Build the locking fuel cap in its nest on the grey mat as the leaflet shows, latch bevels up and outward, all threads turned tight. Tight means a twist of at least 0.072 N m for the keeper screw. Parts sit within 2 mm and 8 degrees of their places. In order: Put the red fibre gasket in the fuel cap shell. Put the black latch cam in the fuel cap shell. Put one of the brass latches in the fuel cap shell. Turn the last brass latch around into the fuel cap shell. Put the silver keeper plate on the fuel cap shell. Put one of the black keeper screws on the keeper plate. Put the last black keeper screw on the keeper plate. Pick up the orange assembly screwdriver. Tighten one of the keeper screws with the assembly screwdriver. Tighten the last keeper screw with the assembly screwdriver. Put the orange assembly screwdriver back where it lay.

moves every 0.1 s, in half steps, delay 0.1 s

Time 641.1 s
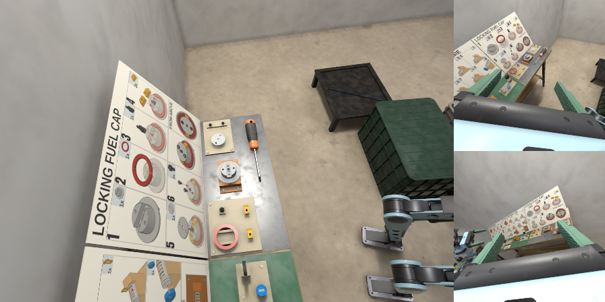C559 R600570387412507454459537583110e716599434 L572575261439549562579535551110e594605176

hold
B502498502
B506494505
B512488511
B519483517
B525478522
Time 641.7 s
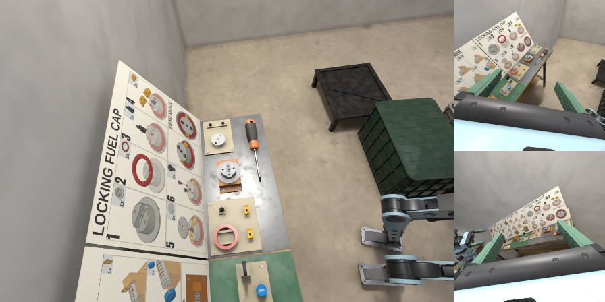C559 R596570389413507452457537582110e712599437 L570575262437549561578535552110e594605177

B530473525
B533469528
B536467531
B538466533
B539466534
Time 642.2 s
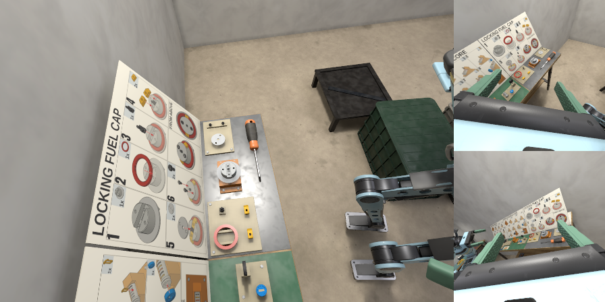C559 R569570399419507442448537577110e677599462 L558575270431549553571535561110e592605189

B538466533
B536468532
B534470529
B530473526
B525477522
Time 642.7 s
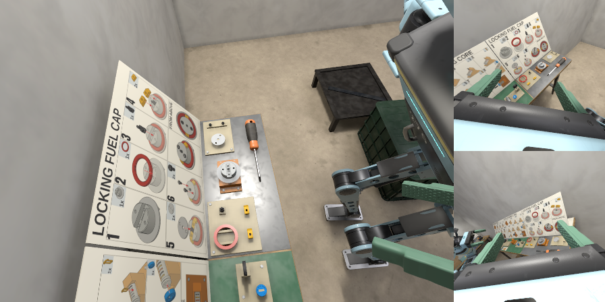C559 R541570405426507433440537570110e641599480 L545575276425549544564535569110e589605199

B520482518
B514487513
B507493507
hold
hold
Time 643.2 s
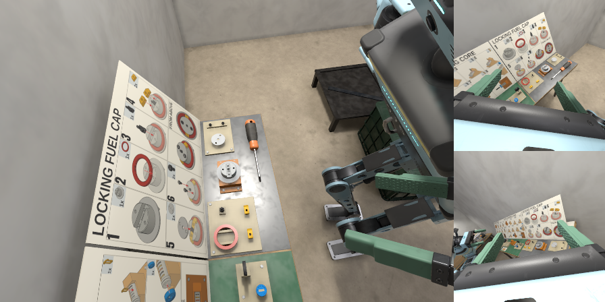C559 R532570407429507430437537568110e628599485 L541575278423549541561535571110e588605203

hold
hold
hold
R487524491512488501460 L478524504502488494465
R473550479524478500460 L454552507506476487500
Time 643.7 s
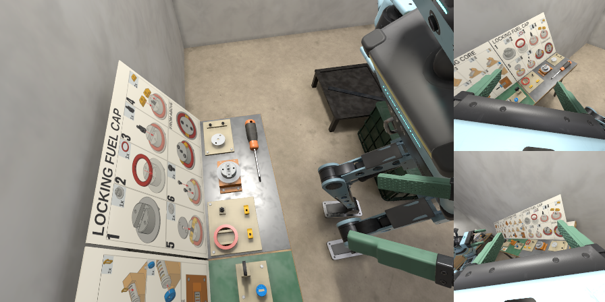C559 R532570406430508429436536568110e629599485 L541576278423549541560534572110e588605203

R460568473530472499460 L436568512508468481500
R459576472533468498463 L432574512509464480500
R460576473536466497500 L432576512508464481500
R460576473537466499500 L433578513508464481500
R460576473536466497500 L433578513511462481500
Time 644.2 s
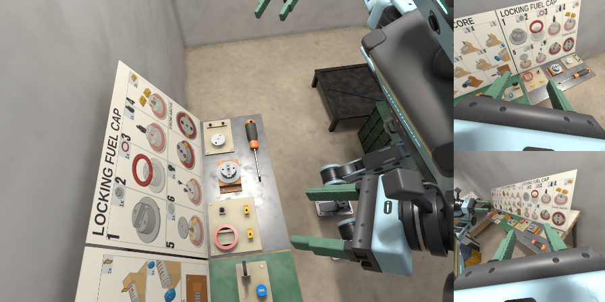C559 R521591398455534417416516552058e603600488 L522597281424562519537518591075e575610210

R459578475536466497500 L433578513511462481500
R459578475534466499500 L433576513509462480500e458512534
R461576476536466500500 L433578513509462480500e461506536
R460576478537468499500 L433578513508464481500e460512541
R459576479536468497500 L435578514508464481500e463506537
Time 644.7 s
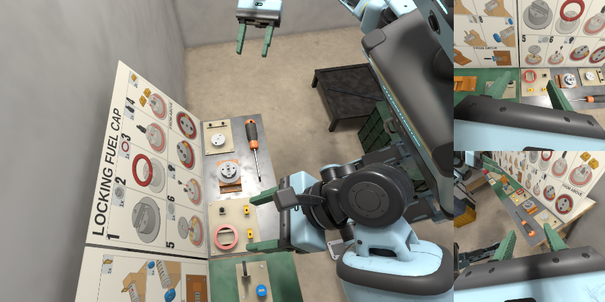C559 R510612391482561423403503525058e575603482 L504618284433574500505505600075e563614220

R459576479534468499500e410506458 L441578513508466481500e467508538
R460572480534468499500 L452574511507472486500
R467560485529472500500 L471570507504482491500
R475548488524480500500 L486558503503492495500
R487524494514490500500 L496532502
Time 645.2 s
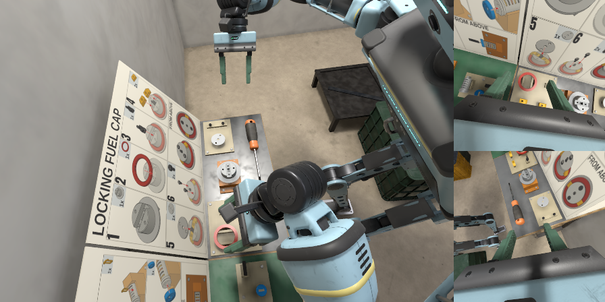C559 R501630386501581441400500499058e555605470 L493637286444582491484500599075e558620228

R497506498
hold
L500500500
L498504499
L494526501
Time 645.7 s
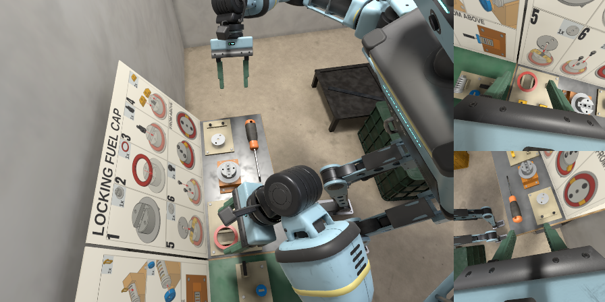C559 R500631386502582443400500498058e554605469 L493639286443582491484500599075e558621227

L491550503
L489560502
L491554503
L494542501
L499528502
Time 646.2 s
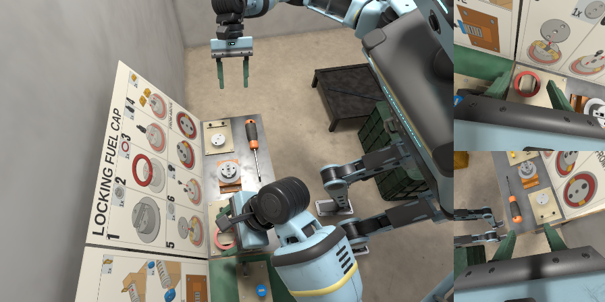C559 R500631386502582443400500498058e554605469 L490652287443582491484500599075e560627228

L500516500
hold
hold
L500500500500502500470
hold
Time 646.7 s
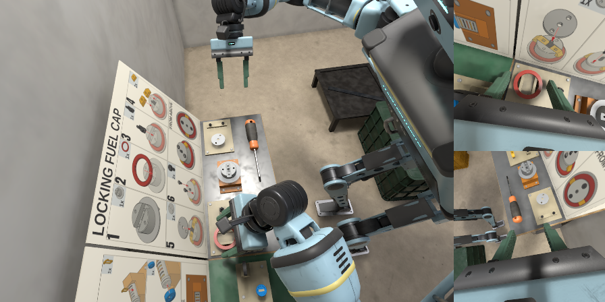C559 R500631386501582443400500498058e554605469 L490654287443582491484500599073e560628228

L501500498500500500500
hold
L500496500
L500486500
L501474506
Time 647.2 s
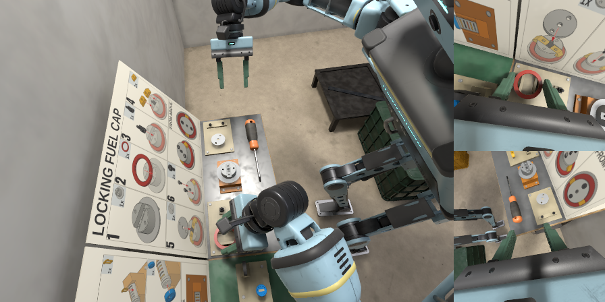C559 R500631386502582443400500498058e554605469 L490654287443582491485500599058e560628227

L501468530500506500500
L502466557500512500500
L504472580500516500500e463484545
L505478593500520500500e461484551
L508484599500522500500
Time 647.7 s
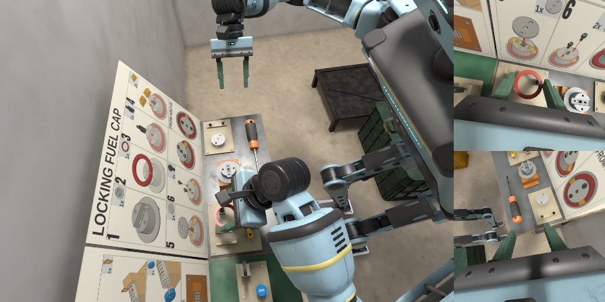C559 R500631386502582443400500498058e554605469 L491645303443582498496500600058e552624237

L507486597500520500500
L506484598500520500500
L507486594500520500500
L506502569502516501500
L503516543502510501500
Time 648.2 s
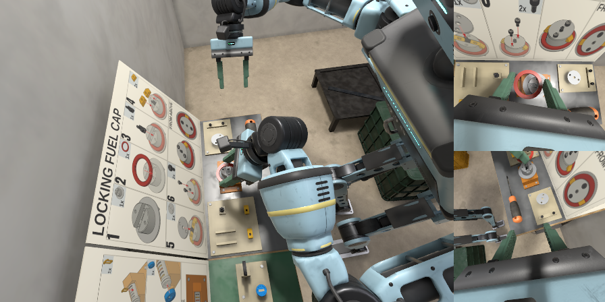C559 R500631386502582443400500498058e554605469 L492642326443582507513500599058e545622251

L501516520
hold
hold
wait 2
L500506500
L499510502
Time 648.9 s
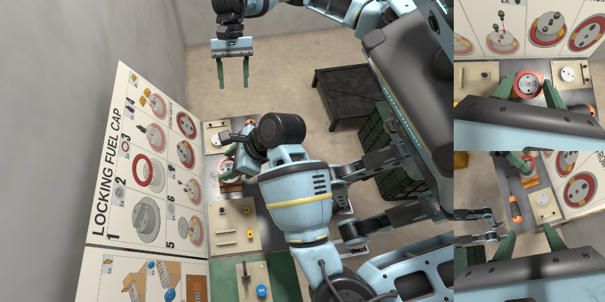C559 R500631386502582443400500498058e554605469 L492644330443582509516500599058e544624254

L497512501
L499512502
L500512500
L500510500
L500510500
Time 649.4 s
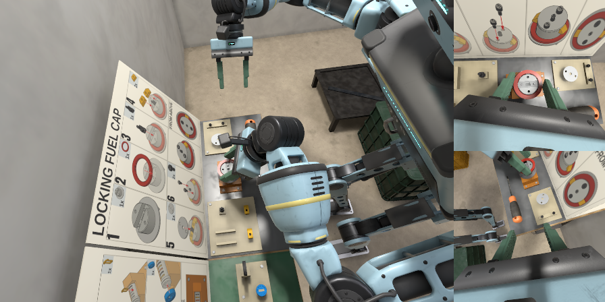C559 R500631386502582443400500498058e554605469 L492648330443582509516500599058e544625254

L500512500
L500512500
L500510500
L500508500
hold
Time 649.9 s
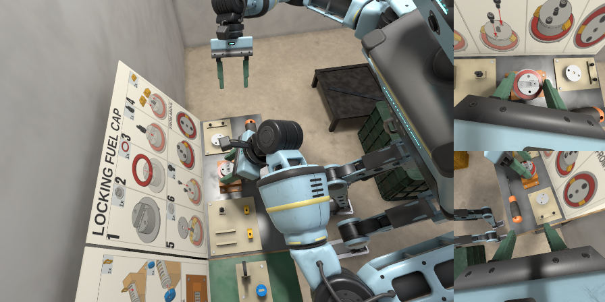C559 R500631386501582443400500498058e554605469 L492651330443582509516500599058e545627254

hold
L500502500500500500510
hold
hold
hold
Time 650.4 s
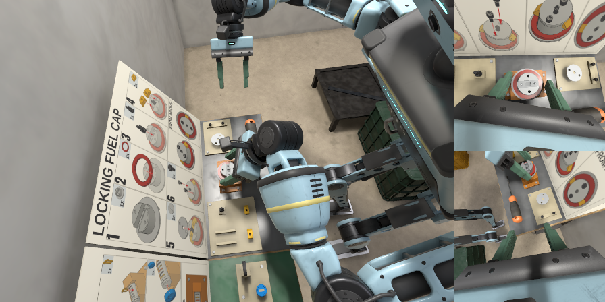C559 R500631386501582443400500498058e554605469 L492651330443582509516500599068e545627254

L499498497
L499476497
L499454497501498498500
L499458487502484489500
L496474471506470480460
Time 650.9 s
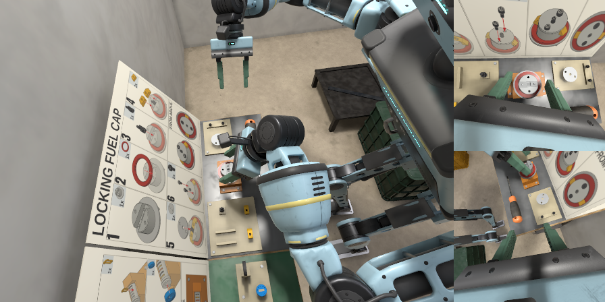C559 R501631386501582443400500498058e554605469 L492644328445583507511499599068e543623255

L495492461508460474460e494476501
L495500453509454470460e494464494
L497504454510452468473e495456489
L497504454510454468500e497446483
L497504457509454470500e498444484
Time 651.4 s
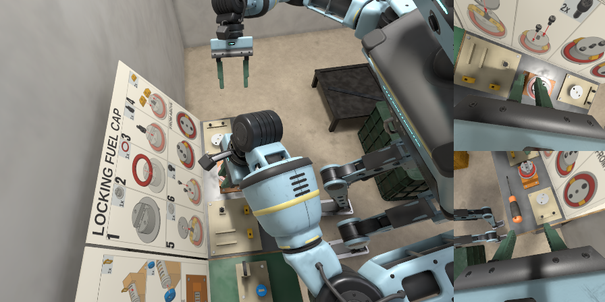C559 R500631386502582443400500498058e554605469 L491644317469595498469492595022e542614253

L496502456509452470500e500462490
L497502457510454468500e500472493
L498506460509456470500e501472491
L499512470506466477500e503478492
L499520480504476483500e503496495
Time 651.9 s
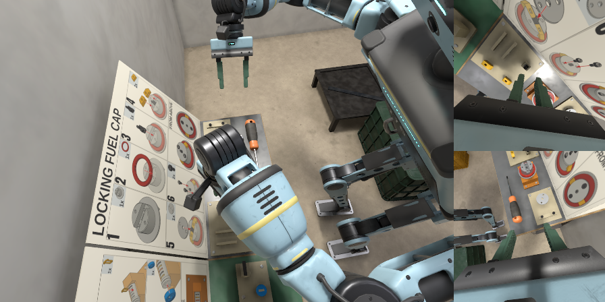C559 R500631386501582443400500498058e554605469 L491645307495600498434498575022e543606250

L500516490503488492500
hold
hold
hold
hold
L500514500
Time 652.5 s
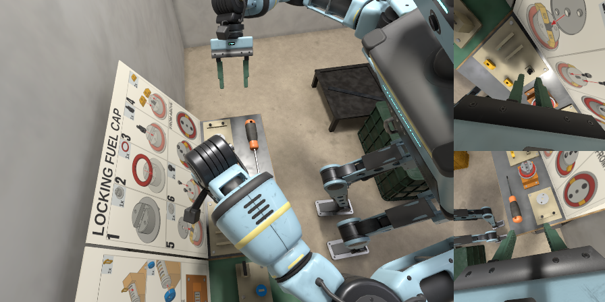C559 R500631386502582443400500498058e554605469 L491647305500600500428500570022e543606250

L500526500500498500500
L500530500
L500526500
hold
L500506500
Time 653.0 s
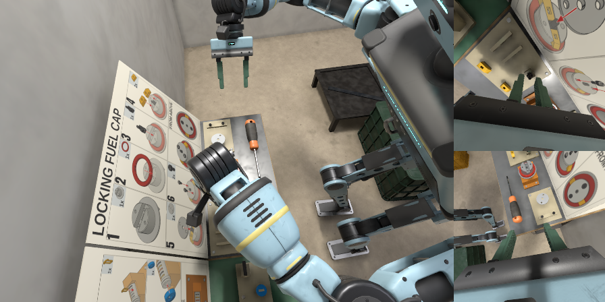C559 R500631386502582443400500498058e554605469 L491654305500600500428500569022e543609249

hold
L500500500500500500478
hold
hold
hold
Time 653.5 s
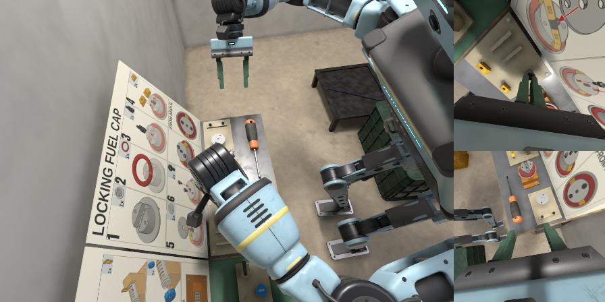C559 R500631386501582443400500498058e554605469 L491654305500600500428500569005e543609249

hold
hold
L500490500
L500474500
L502458511
L507450529
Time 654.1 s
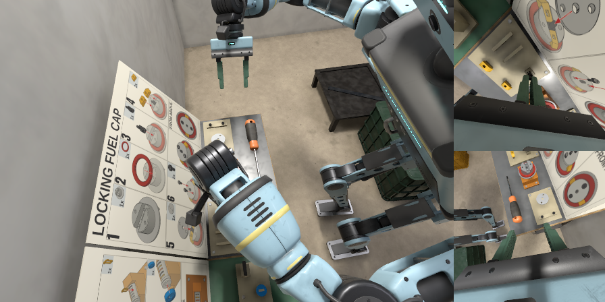C559 R500631386502582443400500498058e554605469 L491649306500600500428500569005e543606250

L510454553
L512466571
L516478581
L516480583e487472561
L513494569e492472550
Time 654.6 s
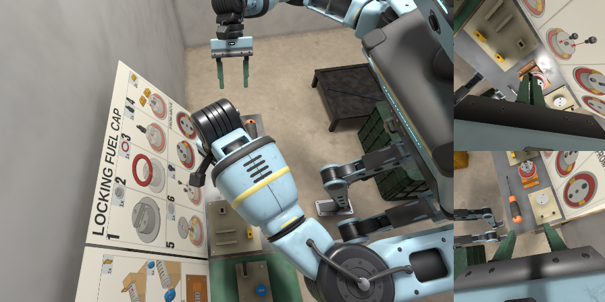C559 R500631386502582443400500498058e554605469 L494640324500600500428500569005e539600264

L509516544e495492528
L504526519
L501516506
hold
hold
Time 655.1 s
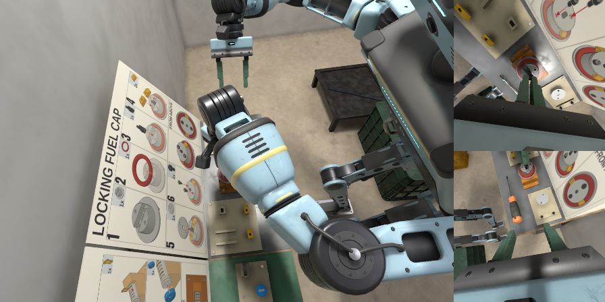C559 R500631386501582443400500498058e554606469 L495643330500600500428500569005e538600268

L500500500
L500502500
L500508500500502500500
L500512500
L501512498
L501512498
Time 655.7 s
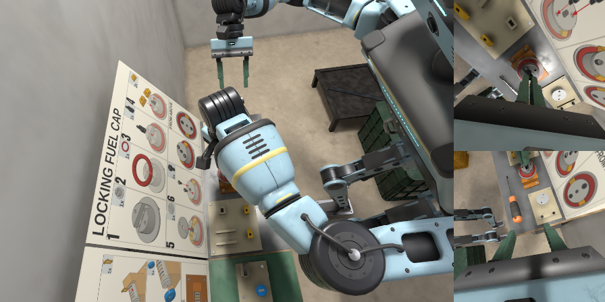C559 R500631386501582443400500498058e554606469 L495644330500600500428500570005e538601268

L500512500
L500512500
L500510500
L500508500
hold
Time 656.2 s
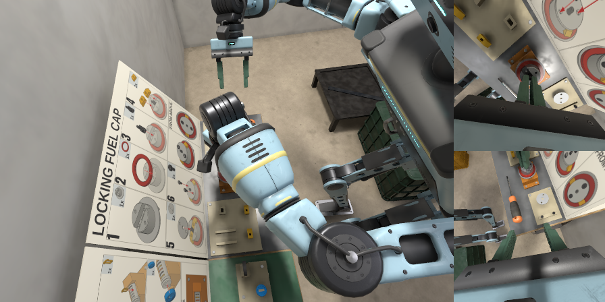C559 R500631386502582443400500498058e554606469 L495647330500600500428500570005e538602267

hold
L500500500500500500510
hold
hold
hold
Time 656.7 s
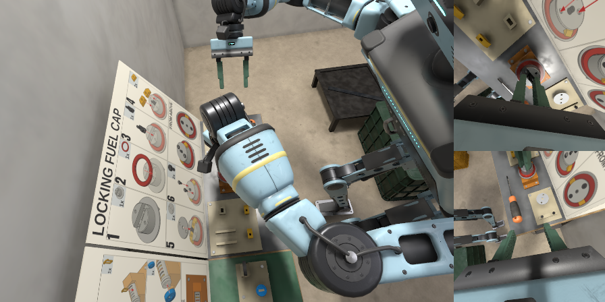C559 R500631386502582443400500498058e554606469 L495648330500600500428500570015e538602267

L500494500
L500476500
L503466492500490500500
L513476470500468500500
L520490449500446500507
L524502432500430500500
